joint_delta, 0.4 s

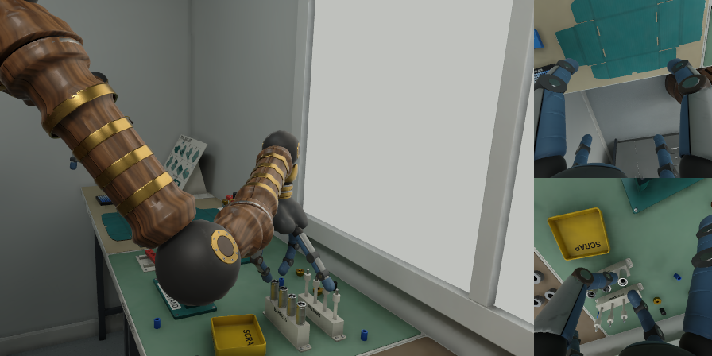R joints 79 37 -82 108 39 -108 29, 572 -423 116, 0 0 -100, 97 -23 0, 32, tips 0 -26 179, 146 0 158, 0 25 179, -146 0 158. L joints -12 65 63 63 -55 -100 48, 823 446 240, 0 0 -100, 0 -100 0, 195, tips 0 110 179, 110 0 179, 0 -110 179, -110 0 179. Torso joints 536. Camera -233 -817 520, 87 46 -20, 47 -88 4

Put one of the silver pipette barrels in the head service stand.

R513519453479512546514490t500505500i500500500m500495500r500500500
